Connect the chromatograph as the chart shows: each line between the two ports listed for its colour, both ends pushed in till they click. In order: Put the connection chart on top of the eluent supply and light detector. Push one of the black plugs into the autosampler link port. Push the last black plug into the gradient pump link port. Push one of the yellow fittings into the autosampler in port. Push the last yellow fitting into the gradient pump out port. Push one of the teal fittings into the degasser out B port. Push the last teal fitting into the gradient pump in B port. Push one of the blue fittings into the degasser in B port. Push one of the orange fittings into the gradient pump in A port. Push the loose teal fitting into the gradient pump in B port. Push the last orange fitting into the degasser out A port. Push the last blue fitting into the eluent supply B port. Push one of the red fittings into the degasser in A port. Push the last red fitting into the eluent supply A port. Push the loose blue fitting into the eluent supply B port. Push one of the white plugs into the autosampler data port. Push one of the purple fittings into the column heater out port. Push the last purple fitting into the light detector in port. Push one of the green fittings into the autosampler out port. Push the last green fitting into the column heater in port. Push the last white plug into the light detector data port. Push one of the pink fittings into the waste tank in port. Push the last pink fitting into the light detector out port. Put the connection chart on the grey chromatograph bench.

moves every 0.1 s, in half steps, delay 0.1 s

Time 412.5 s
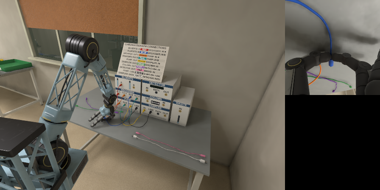C527 R427689500477595519418491444000t500484657i530619662m500506658r470619662e431528422

R500470500t500505498i500492506m500493497r500492506
R500464500t500503499i500492506m500497499r500492505
R500464500t500503499i500494504m500497499r500492505
R500476500i500498501r500496502
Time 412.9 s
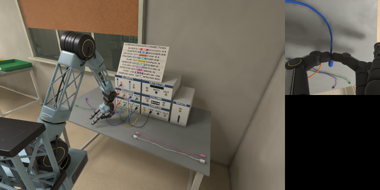C527 R427682500477595519418491444000t500484657i530610668m500507659r470609669e427525417

Ri500501499r500501499
hold
Rr500504498
R502496499
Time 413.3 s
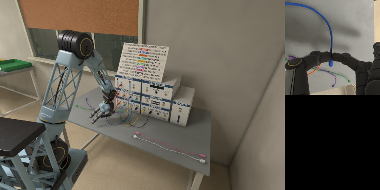C527 R427681500477595519418491444000t500484657i530611668m500507659r470610668e427524417

R510480494
R519458486500504500500
R528436478498512501500
R533422474496520501500
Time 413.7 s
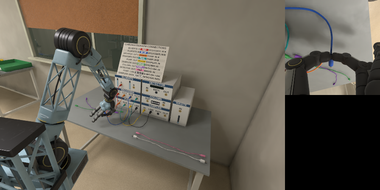C527 R431673497477595520416491447000t500484657i530611668m500507659r470612667e424521410

R543414476494528502500i500502499r500501499
R551412479494536502500i500503498
R558414484493540504500r500502498
R560416490491542502500i500502498r500503498
